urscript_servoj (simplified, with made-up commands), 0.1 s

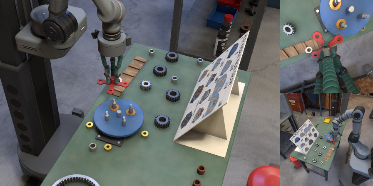R joints 41 -34 1 137 -13 48 -38, 400 -131 112, 1 -1 -100, 32 -95 1, 21. Torso joints 753. Base. Camera 854 -1175 1135, -22 68 -70, 94 34 3
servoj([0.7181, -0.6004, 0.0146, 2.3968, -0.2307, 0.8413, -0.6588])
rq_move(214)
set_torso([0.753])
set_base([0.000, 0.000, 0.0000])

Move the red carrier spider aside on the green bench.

servoj([0.7871, -0.7649, 0.0536, 2.4660, -0.1814, 0.7169, -0.8447])
rq_move(230)
